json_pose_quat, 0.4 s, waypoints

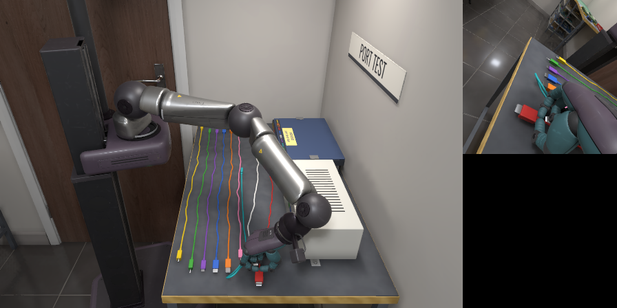R 312 -475 4, 0 0 -100, -90 44 0, 0, tips 18 38 105, 20 52 107, 6 44 69, -10 40 61, -21 40 55. Base. Camera 104 -1018 710, 21 82 -52, 97 -26 -1
{"arm": {"position": [0.312, -0.475, 0.004], "rotation": [0.002, -0.529, 0.849, 0.000], "gripper": 0.000, "thumb": [0.018, 0.038, 0.105], "index": [0.020, 0.052, 0.107], "middle": [0.006, 0.044, 0.069], "ring": [-0.010, 0.040, 0.061], "little": [-0.021, 0.040, 0.055]}, "base": [0.000, 0.000, 0.000]}

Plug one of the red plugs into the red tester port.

{"arm": {"position": [0.326, -0.420, 0.038], "rotation": [-0.005, -0.640, 0.768, 0.002], "thumb": [0.018, 0.046, 0.100], "index": [0.021, 0.045, 0.102], "middle": [0.006, 0.044, 0.065], "ring": [-0.010, 0.041, 0.057], "little": [-0.021, 0.041, 0.052]}}
